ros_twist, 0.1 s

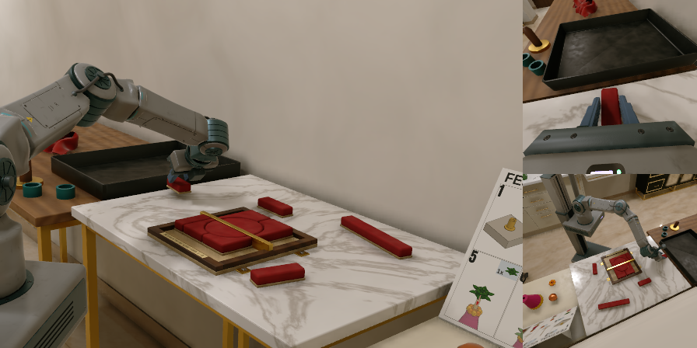R 830 -132 51, 62 48 -62, 61 -79 -1, 34. Base. Camera -771 -482 515, 96 8 -27, 10 -99 4

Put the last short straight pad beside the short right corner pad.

twist: {linear: {x: -0.126, y: -0.072, z: 0.115}, angular: {x: -0.04, y: -0.02, z: -0.47}}
gripper: {position: 0.030}
cmd_vel: {linear: {x: 0.000, y: 0.000}, angular: {z: 0.00}}
